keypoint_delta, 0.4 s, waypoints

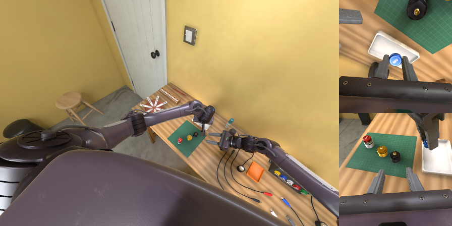R 250 676 273, -73 55 40, 48 0 88, 45. L 217 665 387, 19 91 37, -96 9 26, 27. Base. Camera 734, 0 82 57, 100 0 0

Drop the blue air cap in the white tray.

R522466489516522491516522491 L502529505543478524489486531 B500500500
